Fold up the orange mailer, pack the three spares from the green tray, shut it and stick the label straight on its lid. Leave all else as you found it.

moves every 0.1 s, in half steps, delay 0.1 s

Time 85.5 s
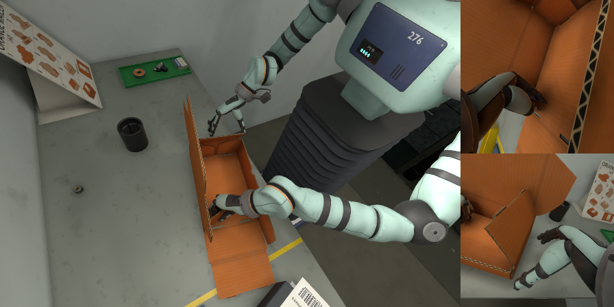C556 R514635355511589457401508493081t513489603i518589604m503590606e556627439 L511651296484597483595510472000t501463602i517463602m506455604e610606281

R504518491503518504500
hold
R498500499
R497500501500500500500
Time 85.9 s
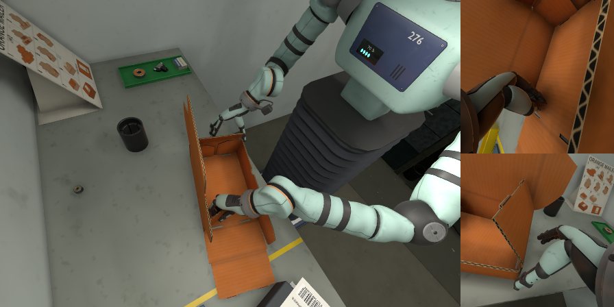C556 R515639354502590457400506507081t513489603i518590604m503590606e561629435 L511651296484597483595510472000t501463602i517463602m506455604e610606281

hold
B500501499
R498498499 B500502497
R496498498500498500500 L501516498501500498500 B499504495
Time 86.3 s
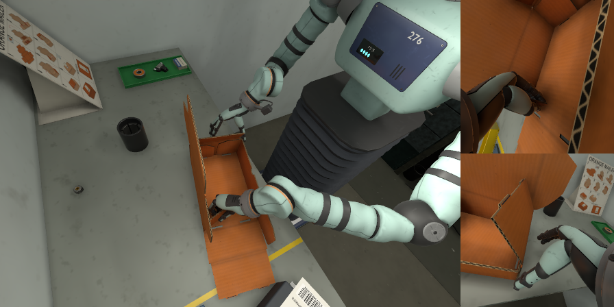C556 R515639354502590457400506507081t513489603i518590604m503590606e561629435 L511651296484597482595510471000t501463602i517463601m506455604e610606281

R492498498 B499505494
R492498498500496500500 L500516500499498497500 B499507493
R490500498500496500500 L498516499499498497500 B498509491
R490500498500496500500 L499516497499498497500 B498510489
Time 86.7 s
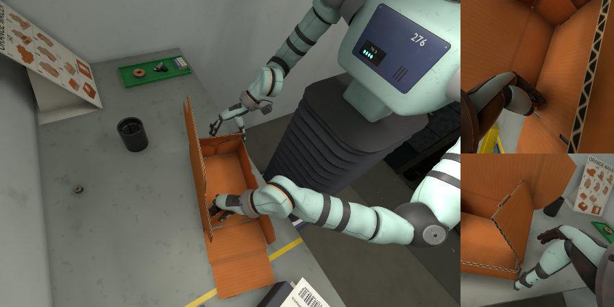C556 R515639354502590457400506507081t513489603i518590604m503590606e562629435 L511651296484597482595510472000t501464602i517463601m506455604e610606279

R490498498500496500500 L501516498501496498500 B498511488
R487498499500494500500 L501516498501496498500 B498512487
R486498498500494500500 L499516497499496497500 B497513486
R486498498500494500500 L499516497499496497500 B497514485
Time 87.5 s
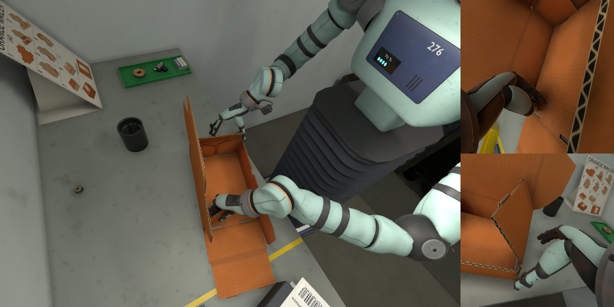C556 R515639354502590457400505507081t513489603i518590604m503590606e568626434 L511651296484597482595511471000t501464602i517463601m506455604e609607274

R486498498500492500500 L499516497499494497500 B497516483
R486498498500494500500 L499516497500496496500 B498516483
R484498497500494500500 L502516496500496496500 B498515483
R484500497500494500500 L499516497499496497500 B497515483
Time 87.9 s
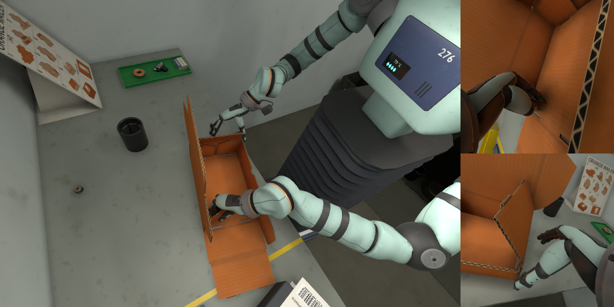C556 R515639354502591457400505507081t513489603i518590604m503590606e572624432 L511651296484597483595510471000t501464602i517463601m506455604e607608270

R485500500500494500500 L499516497499494497500 B497514484
R487498499498494499500 L499516497501496498500 B497514485
R487498500498494499500 L498516499501496498500 B497513486
R487500499500494500500 L499516497499496497500 B498512487
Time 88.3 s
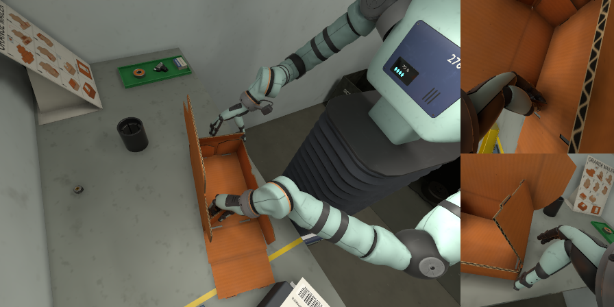C556 R515639354502590457400505507081t513489603i518590604m503590606e576623430 L511651296484597483595511471000t501464602i517463601m506455604e606609266

R487500499 L500516500499498497500 B498511488
R489500499500496500500 L498516499499498497500 B498509489
R491498500 L498516499499498497500 B499508491
R491498500500498500500 B499507493
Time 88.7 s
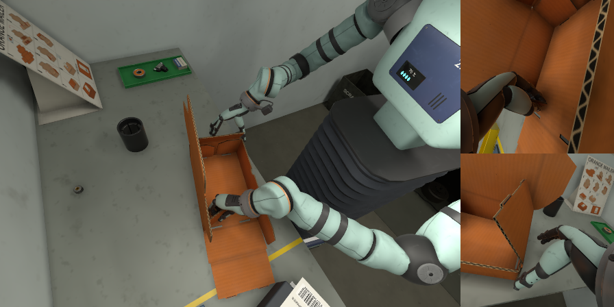C556 R515639354501590457400505507081t513489603i518590604m503590606e579621429 L511651296484597482595510471000t501464602i517463601m506455604e605610264

R491500500501498498500 L498516499501500498500 B499505494
B499503496
B500502498
hold
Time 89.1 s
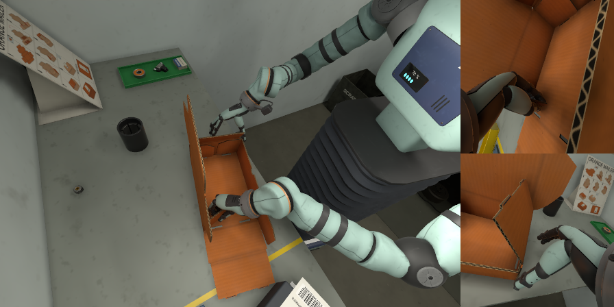C556 R515639354502591458400506508081t513489603i518590604m503590606e580621428 L511651296484597483595511471000t501464602i517463601m506455604e605610263

R496500500
hold
hold
L498500499500500500500
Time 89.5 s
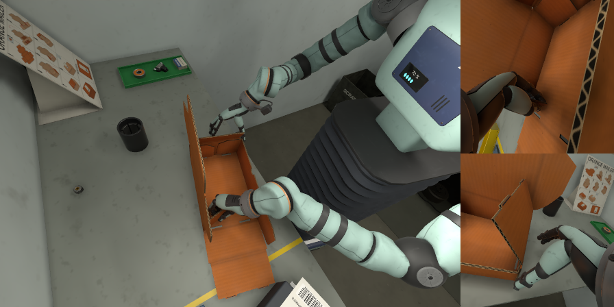C556 R515639354502591458400506508081t513489603i518590604m503590606e580621427 L511651296484597483595511471000t501464602i517463601m506455604e605610263

hold
L495510496501502498500
Rt499500500 L499518493502500496500t517465476m497515492
L502518492500500496500
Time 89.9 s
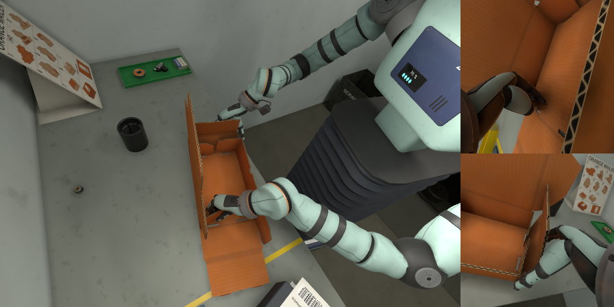C556 R514640354502591458400506508081t513489603i518590604m503590606e580621428 L510651296483597484595511471000t501462601i517463601m507454604e605610263

Lt517464476m497514493
hold
L501518494
Rt501500500
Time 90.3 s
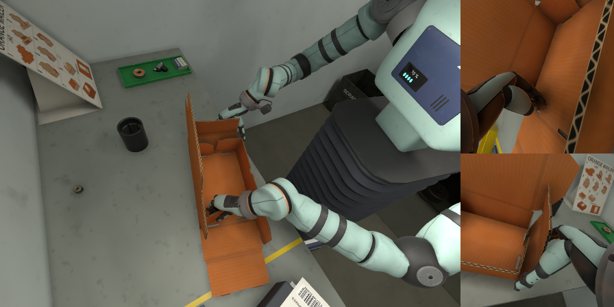C556 R514639354502590457400506508081t512489603i518590604m503590606e580621428 L510651296484597485595511471000t501462601i517463601m508454604e604610263

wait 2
R509500491500508500500 L501520494497508496500
R521502483500516500500 L502520492497514496500
R519502478500516500500 L503520493499516497500
R510502478500514500500 L502522492499518497500
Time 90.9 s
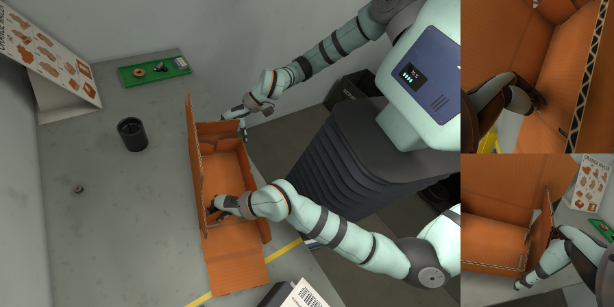C556 R517640353499590457401506514081t513489603i518590604m503590606e582623425 L510651296483597485594511467000t501462601i517463601m508455604e604609262

R497502483503508499500i500498501 L501522494497520496500
R484500486504500500500 L501522494497518496500
R477498487506496501500 L501524494499512497500
R476496489506496501500
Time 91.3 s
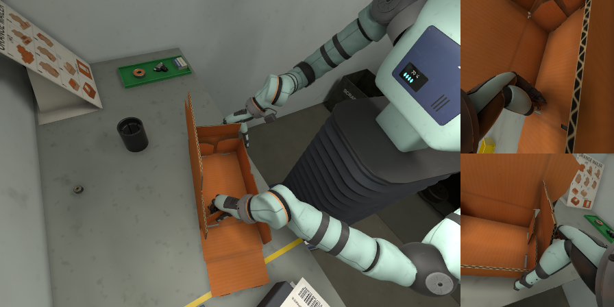C556 R517640350496591458402505520081t513489603i517589604m503590606e583624420 L510651296482597487589511456000t501463602i517462602m508456604e604607259

R482496492504494497500i502499501
R491496491502494496500t500501501
R495496491502494496500i503499501
R495494491502490496500
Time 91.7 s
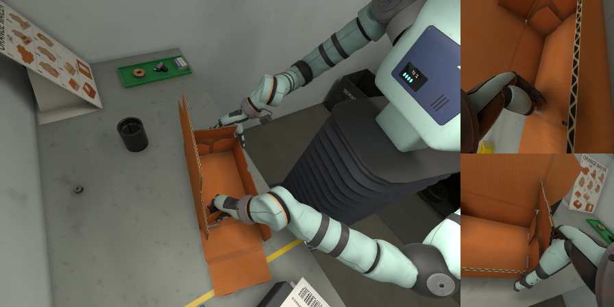C556 R514640349498592461402505517081t513488603i516590604m503590606e580622419 L510651296481597488588511455000t501463602i517461602m507456604e603606258

R494490499502476490500
R490484507503460479500t501502501i504496502
R489478510506456472500e443454518 L503524495
R486472507513462467500t500499500
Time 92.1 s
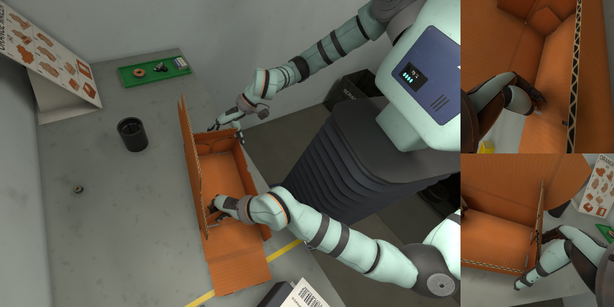C556 R513639349507592462401510505081t513490603i516589604m503590606e575619422 L510651296481597488588511455000t501463602i517461602m507456604e603606258

R483470499521474464500
R481470489526488464500t500499500i504500501
R480472482529502465500
R482476478531512471500i504501500
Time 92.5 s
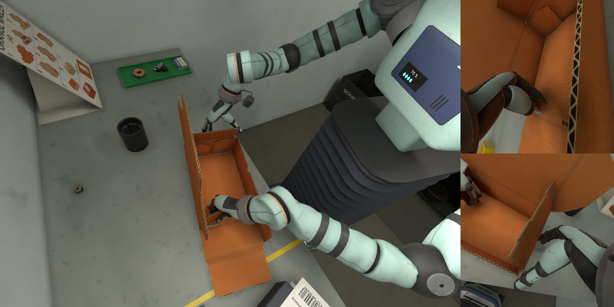C556 R511633351541589481409539487081t513489603i517587605m503590606e561606416 L510651296481597488589511455000t501463602i517462602m507456604e604606258

R485486475529524485500i504502499
R492496474524534500500i504503499
R498502477515534509500i504504499
R499508479507530514500t503502501i504505498
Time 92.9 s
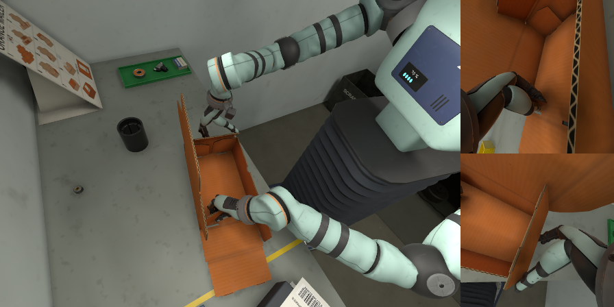C556 R509631348550586491415551513081t510488603i518585606m503590606e554596404 L510651296481597488588511455000t501463602i517461602m507456604e603606258

R501512483505524518500t504502501i503505498
R502516486505518518500
R504518486505516518500t506503502
R503518488507514519500
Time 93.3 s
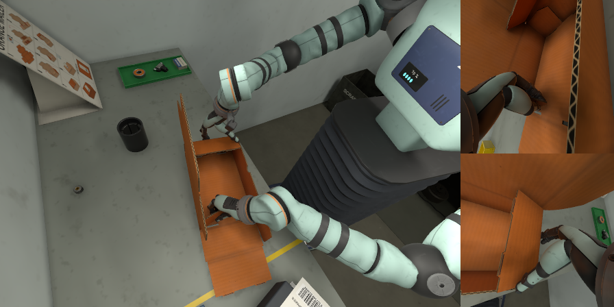C556 R509633345538592487414540531081t509488602i519591603m503590606e555598403 L510651296481597488588511455000t501463602i517461602m507456604e603606258

R502514490506508511500t507504502i501499501
Rt506504502i500498501
Rt506504502i500496502
R500504496500500500500i500495502
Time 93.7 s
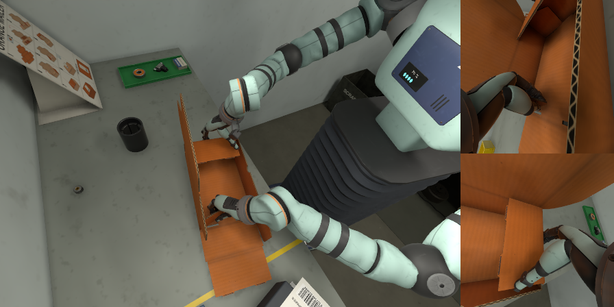C556 R509635344529595488413531538081t512489603i519594602m503590606e556600403 L510651296481597488588511455000t501463602i517461602m507456604e603606258

R497506496501500503500t502504502i500495502m500498500
R486524496505508513500t499508502i499496502m500492500
R474544494509518528500t498513501m500488499
R470544493509528537500t499514502m500489500
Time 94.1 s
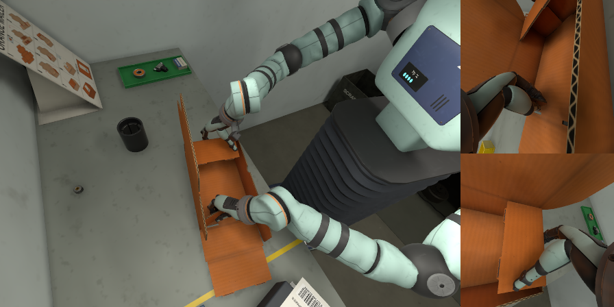C556 R508638344524596488413527541081t514489603i518591604m503587606e557600402 L510651296481597488588511455000t501463602i517461602m507456604e603606258

R470534493506534540500m500488500
R470524493505536542500t501501500i500495501m500499500
R471518495504534544500t500498500i500494502m500501500
R470512497503532546500t500504501i500493502m500499500
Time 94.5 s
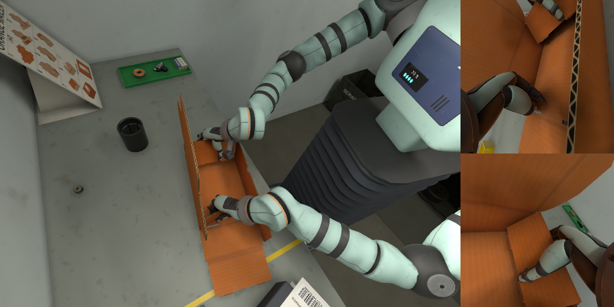C556 R500645343493599491422500562068t513499605i517587605m503574605e559602397 L510651296481597488588511455000t501463602i517461602m507456604e603606258

R470508499503528546500i500496500
R473506501506522540500t500509501i500497500m500496500
R479506501505516531500t500508501i500498500
R486504502502508519500t500509501i500498500m500498500
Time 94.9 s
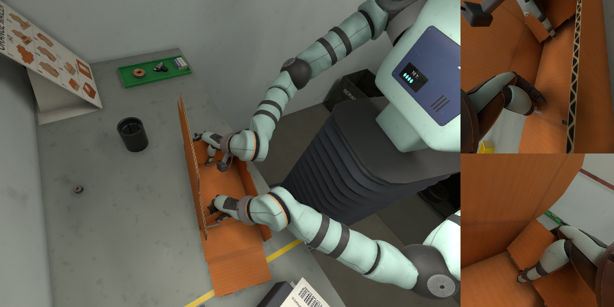C556 R493647343460592499441475577064t513499605i517578607m503573605e562602389 L510651296481597488588511455000t501463602i517462602m507456604e603606258

Rt501510501i500497500m500498500
Rt503512501i500497500
R497500501t503513501i500497500m500498499 L497500501500500500500
Rt503514501
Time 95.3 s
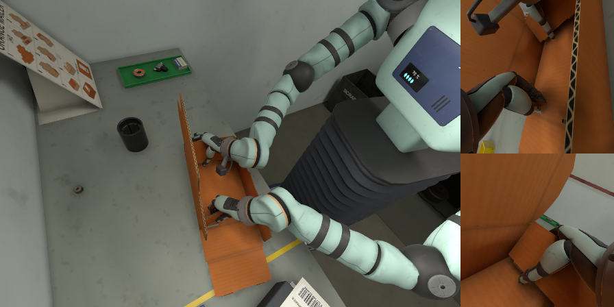C556 R492647343452588501446470578061t510499605i517575607m503571605e563602386 L510651295481597488588511455000t501463602i517462602m508456604e603606258

Rt503513500i500495500m500497499
Rt503513500i500494500m500497500
R504500502t503514499i500493500m500497500
Rt504516499i500493500m500496500
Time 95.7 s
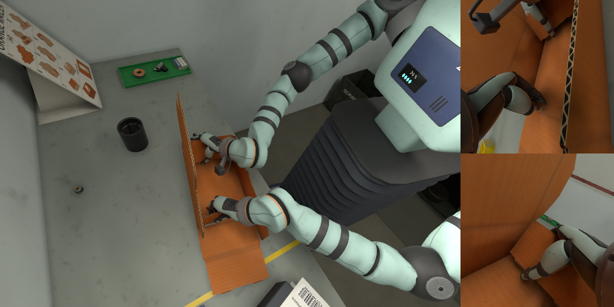C556 R491647343453588501446470578053t510505605i517573606m504568604e563602387 L509651295481597488589512455000t501462601i517462602m508455604e604606258

Rt504518498i500493499m500496499 L504506506499502497500
R502502505501502503500t505519498i500493499 L508516506497504496500
R504502506t505520498m500498500 L511524505495506496500
R502502505t505525496i500490499m500493500
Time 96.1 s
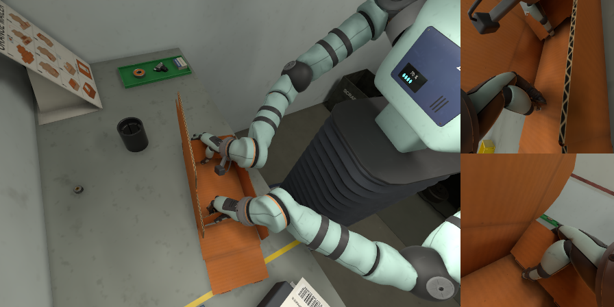C556 R491647343453588501446470579045t509508605i517567606m504563604e563602387 L509651295481597488588511455000t501462601i517462602m508455604e604606258

Rt505526495i500489498m500492499
Rt506526495m500493499
Rt503523495i500490498m500492499
Rt500512497i500494499m500495500
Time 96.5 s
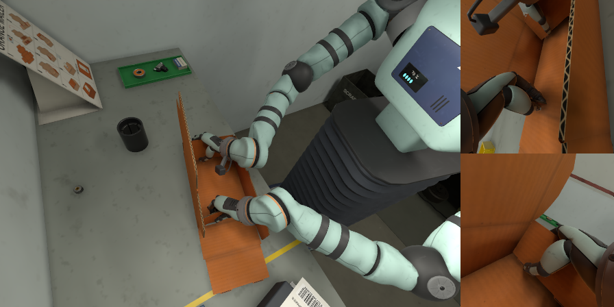C556 R492647343453588501446470579029t513517604i517561604m504556603e563602387 L510651295481597487588511454000t501462601i517462602m508455604e603606258

Rt500519495i500489498m500494499 L507522503
Rt501527491i500484496m500492497 L507516503
R500504504t501528491m500491497 L507508503
R501506503t501526491i500484496m501489497 L507502503
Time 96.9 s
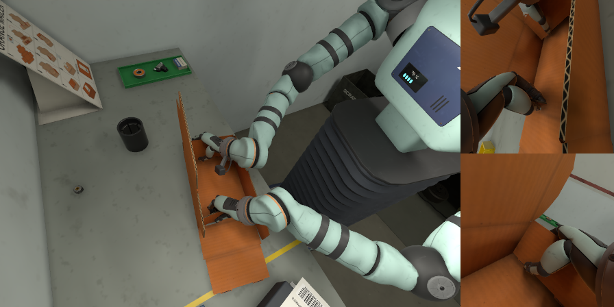C556 R492647343452588501447470579024t513520604i517559604m503554604e563602387 L510651295482597487588510454000t501462601i517462602m508455604e603606258

R501508503t499516495i500489498m501492498 L505496503
R502514501t498509498i500494499m500494499
R502518501t498503499i500497500m500496499
R502524501t501502500i500498500m500498500
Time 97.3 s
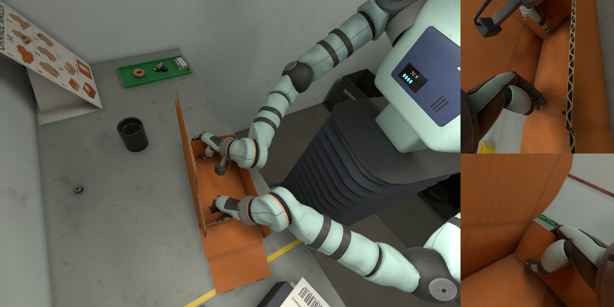C556 R491648344452588502447469579018t513524603i518558605m504552604e563602387 L511651295482598487588510453000t501462601i517462602m508455605e604606258

R501530503t501500500i500499500m500498500
R501534503t500499500i500499500m500499500
R501538503t500498501i500499500
Rt499497501i500498500
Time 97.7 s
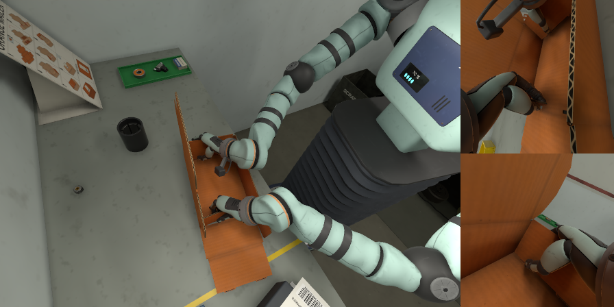C556 R492648343452588503447468579022t514523603i518562605m503554605e563602385 L511651295482598487588510453000t501462601i517462602m508455605e604606258

hold
Rt499498500i500497500m500499500
hold
hold
